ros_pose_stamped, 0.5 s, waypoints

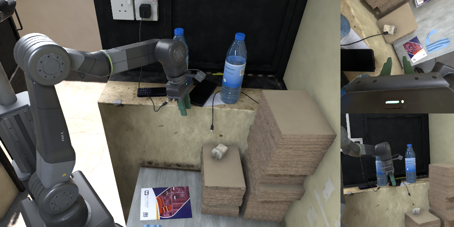R 138 489 417, 18 15 -97, 45 -89 -5, 30. Camera 680 -18 1013, -60 48 -64, 63 78 -1
pose: {position: {x: 0.1377, y: 0.4885, z: 0.4169}, orientation: {x: -0.967, y: -0.226, z: -0.105, w: 0.051}}
gripper: {position: 0.0301}

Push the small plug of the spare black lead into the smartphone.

pose: {position: {x: 0.1726, y: 0.5128, z: 0.3996}, orientation: {x: -0.997, y: 0.059, z: -0.046, w: 0.037}}
